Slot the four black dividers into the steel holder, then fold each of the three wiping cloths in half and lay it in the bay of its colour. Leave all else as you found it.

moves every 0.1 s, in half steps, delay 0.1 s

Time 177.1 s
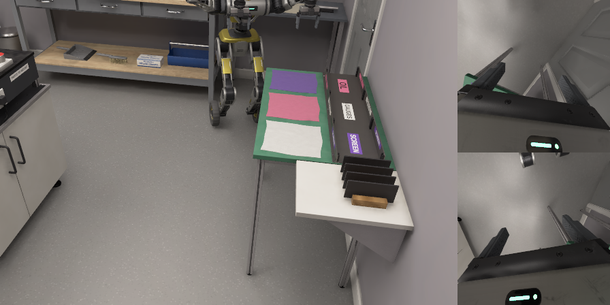C536 R520714867500600500598500519110e451672884 L624711875500600500598500519110e651668941

hold
R500494500 L500494500
R500480500e500482500 L500480500e500482500
R500464500e500464500 L500464500e500464500
R500454500e500456500 L500454500e500454500
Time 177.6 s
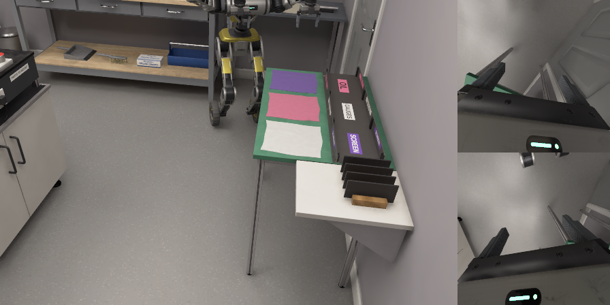C536 R521711867500600500598500519110e452670884 L625708874500600500598500519110e651666941

R500450500e502454501 L500450500e498454499
R500454500e500456500 L500454500e498456499
R500462500e500460500 L500462500e500460500
R500476500e498466499 L500476500e504468501
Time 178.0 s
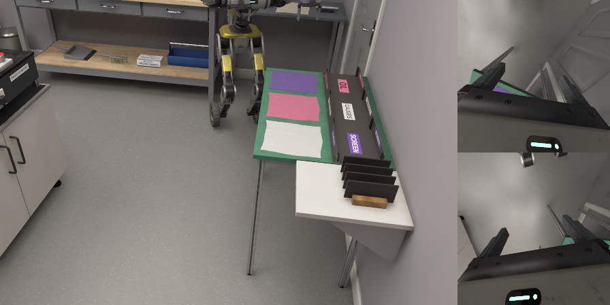C536 R521701867500600500598500519110e452660884 L624697875500600500598500519110e650656941

hold
hold
hold
hold
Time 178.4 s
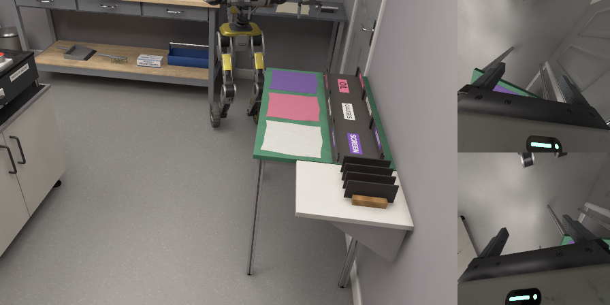C536 R520699867500600500598500519110e451656884 L625696875500600500598500519110e651652941

hold
R490512497490502499480 L495512495494502498487
R477526492478504496460 L489530487486502498460
R462542486466508495460 L481550478478504496500
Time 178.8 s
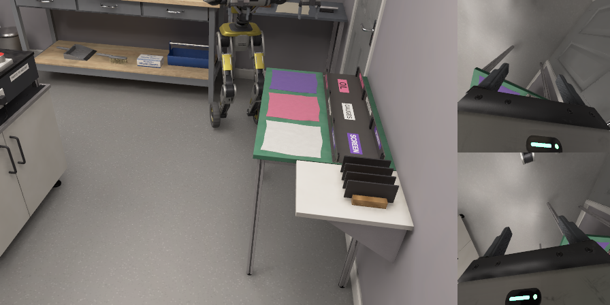C536 R519701867500600495598500518080e450656885 L624697874501600497598500518083e651653941

R457550484460508494462 L476564473472506497473
R464542488466506495500 L475570471468506496500
R475526491476504496500 L477566471470506496489e511518505
R489514495488502499500 L481552478476506498500
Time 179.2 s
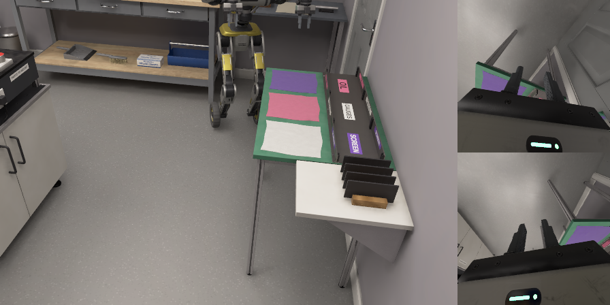C536 R511710864504595469599500513032e438661890 L619711868504597476599500514032e654658942

L485534486484504498500
R500500500500500500500 L493516494492502500500
hold
L500500500
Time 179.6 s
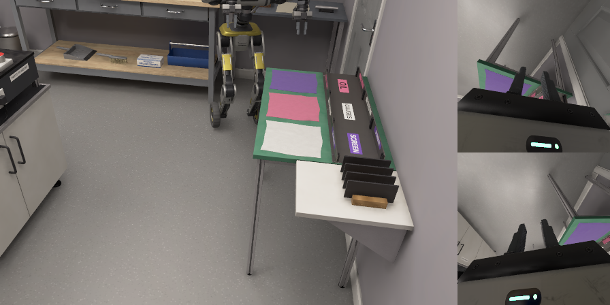C536 R510711863504594466599500512032e436663891 L616718865504594466599500512032e655660942

hold
hold
B503500495
B508500487
B513500477
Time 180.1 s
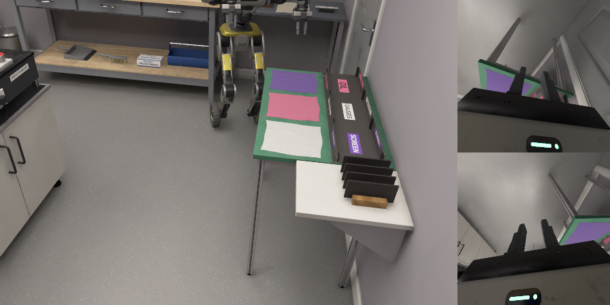C536 R509711863504594466599500511032e436663891 L615717864503594466599500511032e656660942

L499500498 B518499467
R499500502 B523499458
B528499451
R498500499 L499500498 B532499444
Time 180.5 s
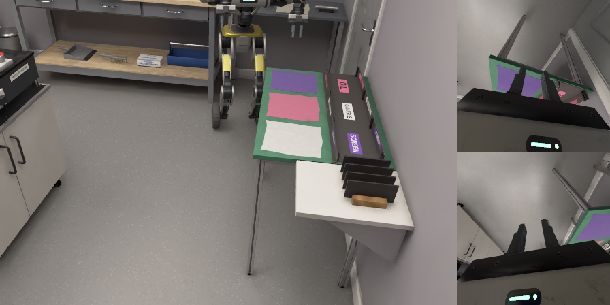C536 R499711858500594466600500500032e430663893 L605717847500594466600500500032e653660923

R498500499500502500500 B536498437
B539497431
B541497427
L498500499 B543497424
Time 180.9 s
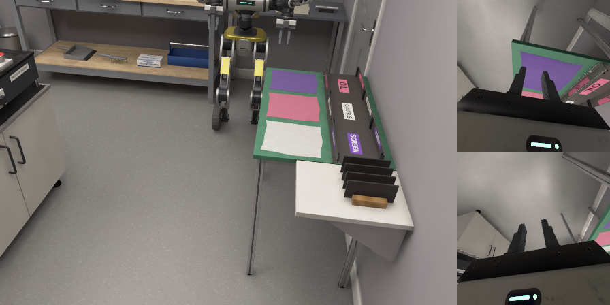C536 R480711851493594466598500480032e419663899 L581717818493594467598500480032e644660885

B544497421
B545497420
B545497420
B544497422
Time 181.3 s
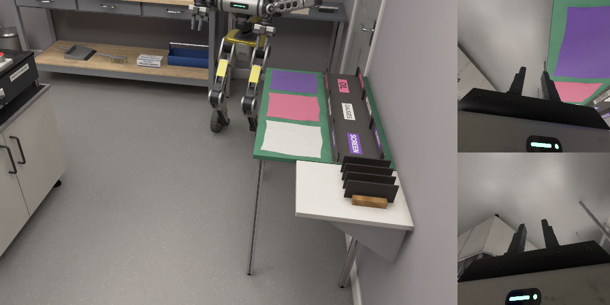C536 R455711847485594469590500457032e408663908 L545717792485594470590500457032e623660842

B543497424
B541497427
B538497432
B535498438
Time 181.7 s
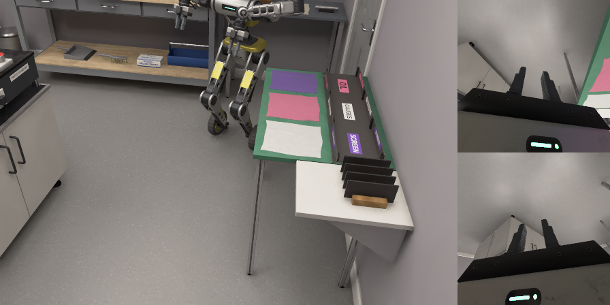C536 R431711850479594473578500438032e399663920 L506718775479594474578500438032e592660805

L502500501 B531498445
B527499452
R500500500 B523499460
B518500468
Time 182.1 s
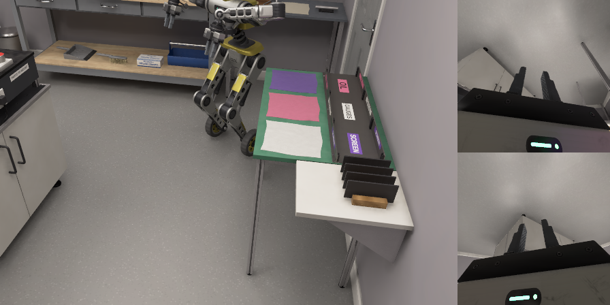C536 R414711855475594477567500426032e394663930 L477718769475594477567500426032e565660784

L502500501 B512500478
B507500488
R502500499500498500500 L504498501
B503500501
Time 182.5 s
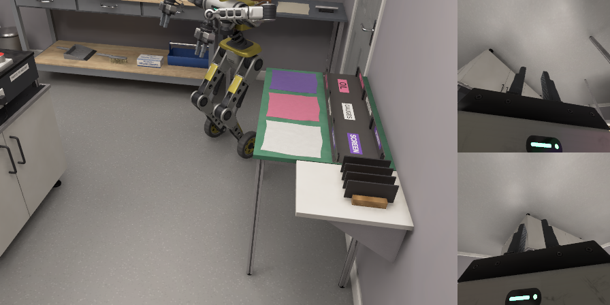C536 R409711857474594478563500422032e393663935 L466718768474594479563500422032e553660776

B506500503
B511500505
B515500506
B519500508
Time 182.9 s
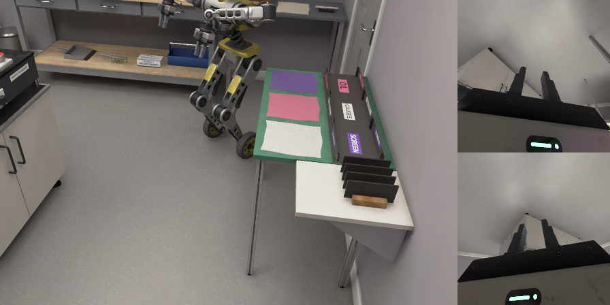C536 R407711854474594478564500423032e391663932 L466717766474594479564500423032e552660775

B523500510
B527500512
B530501513
B534501514
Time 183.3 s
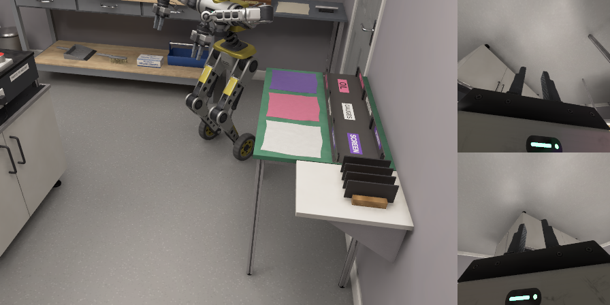C536 R401711843475594477567500425032e382663921 L462717757474594478566500425032e549660769

B537501516
B540500518
B544500519
B547501520
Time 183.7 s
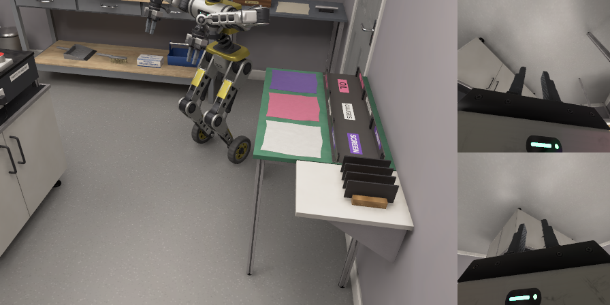C536 R391711826476594476570500429032e370663904 L457717743475594476570500428032e543660760

L501502498 B550501522
B553501524
B556501525
B558502525
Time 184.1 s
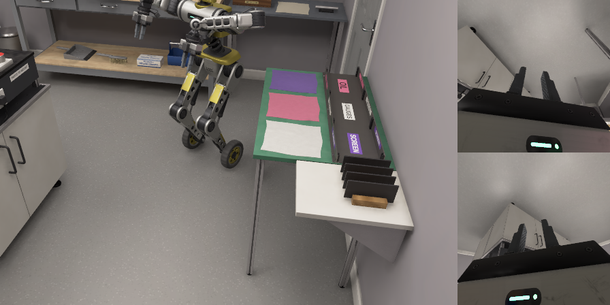C536 R380711802478594474575500434032e354663879 L452717724477594475574500433032e537660747

B560502526
B563502528
B565501529
R501500498 B567501529
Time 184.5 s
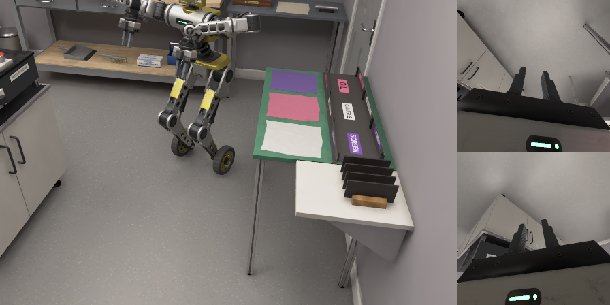C536 R369711772480594473580500440032e337663848 L447717700479594473580500440032e530660731

B569502530
B571503531
B572502532
B572502532
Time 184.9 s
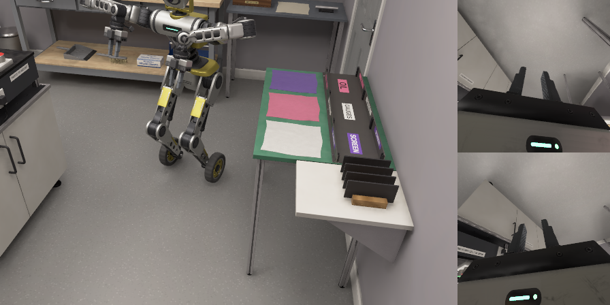C536 R360711738483594471585500448032e321663810 L444718673482594471585500447032e524660712

B573502532
B574502532
B575502533
B575502533
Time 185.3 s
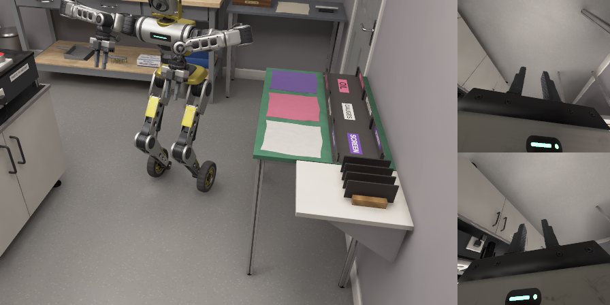C536 R353711700486594469590500457032e307663769 L443718645485594470590500456032e519660691

B575503533
B575503533
B575502533
B575502533
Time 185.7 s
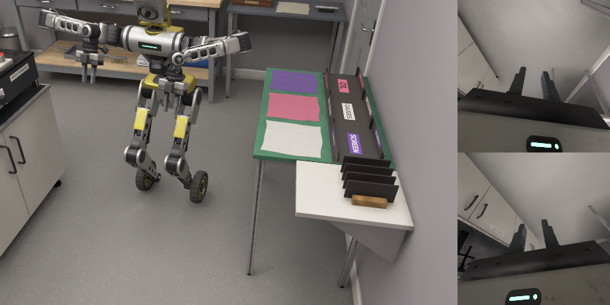C536 R351711662489594468594500466032e298663725 L446718615488594468594500465032e516660669

B574502532
B572502532
B571502532
B570502531
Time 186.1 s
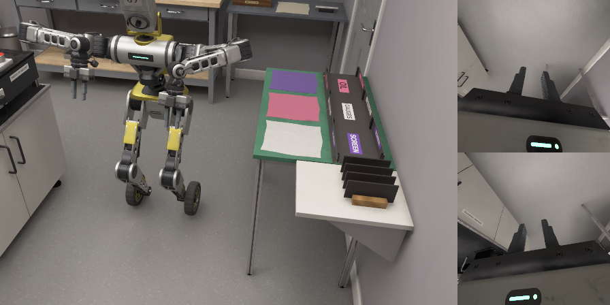C536 R352711624492594467597500476032e293663681 L451718587491594467597500475032e516660648

B569502530
B567502529
B565502528
B562501527
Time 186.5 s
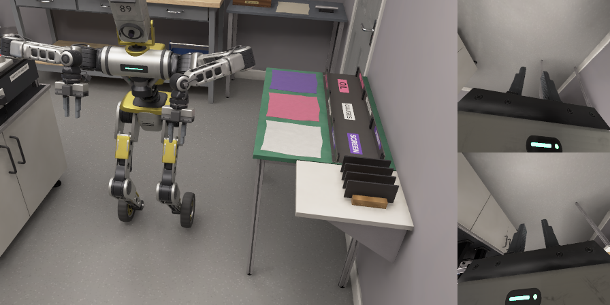C536 R356711589495594466599500485032e292663640 L459718562494594467599500484032e517660628

B560501527
B558501526
B556501524
B553501523
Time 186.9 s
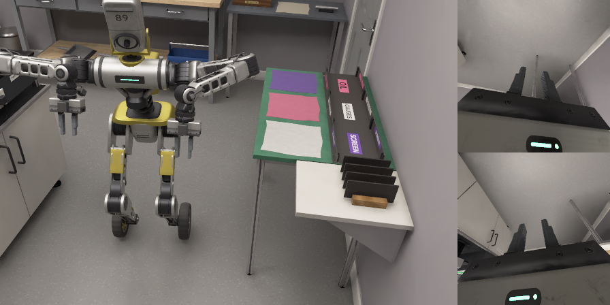C536 R363711559498594466600500493032e295663604 L467718540497594466600500492032e520660610

B549501522
B546501521
B543501519
B540501517
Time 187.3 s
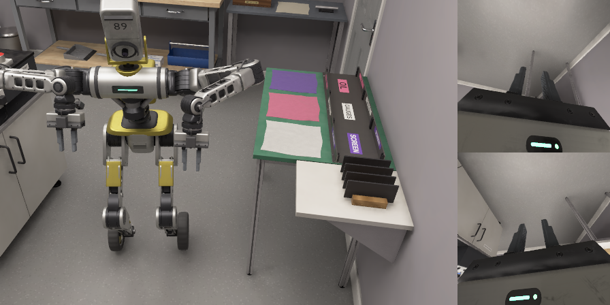C536 R370711535500594466600500499032e299663575 L475718523499594466600500499032e524660596

B537501516
B534500515
B530500513
R498500501 L498498499 B525500511
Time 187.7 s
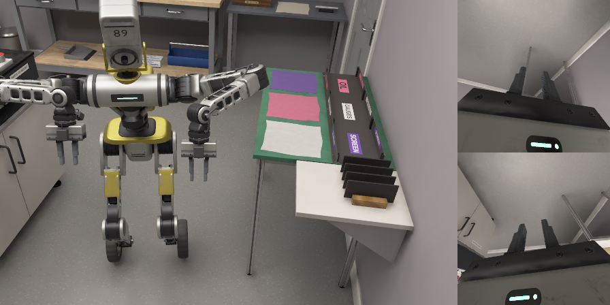C536 R376711518502594466600500504032e304663553 L482718510501594466600500503032e527660586

B521500509
B518500508
L500500500 B515500507
B511500505
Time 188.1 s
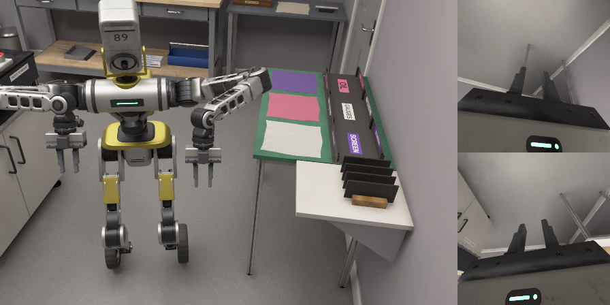C536 R380711508503594466600500507032e307663541 L485717503502594466600500506032e529660579

B506500502
hold
hold
hold
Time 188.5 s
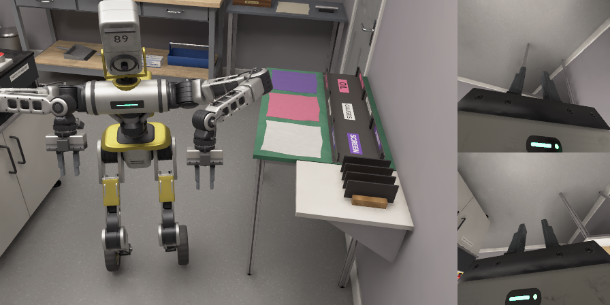C536 R380711506503594466600500507032e308663537 L486717502502594466600500507032e530660577

B503500504
B509500510
B515500518
B520500525
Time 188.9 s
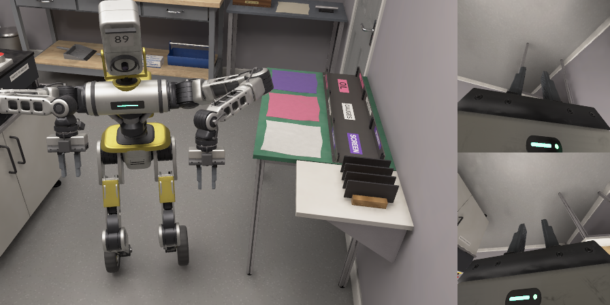C536 R383711503504594466600500509032e309663534 L489717501503594466600500509032e530660577

B525501532
L502500501 B530501539
R502500499 B535502545
B540502551
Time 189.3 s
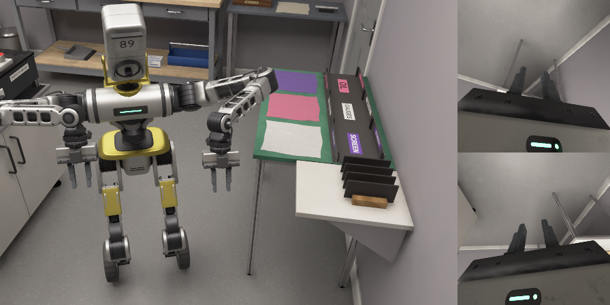C536 R396711489507594467598500520032e318663514 L502717499506594467598500519032e535660579

B544502557
B548503562
B551503567
L502502501 B554504571
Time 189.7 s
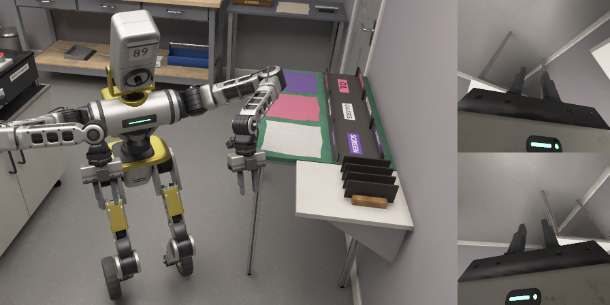C536 R422711469513594469593500537032e340663482 L525717498512594468593500536032e542660582

R502500501 B557504574
B560504577
B562504580
B563505582
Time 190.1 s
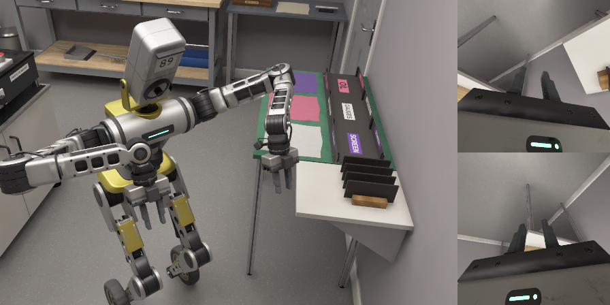C536 R460711451520594472582500557032e377663445 L553717503519594472582500557032e551660589

L501500502 B564505583
B564505583
B563505582
B563505581
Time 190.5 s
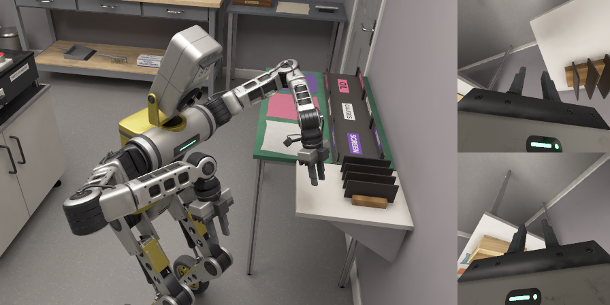C536 R506711442526594478565500576032e426663415 L583717515526594478565500576032e559661598

B562505580
B560504579
L500500500 B558504576
B555504572
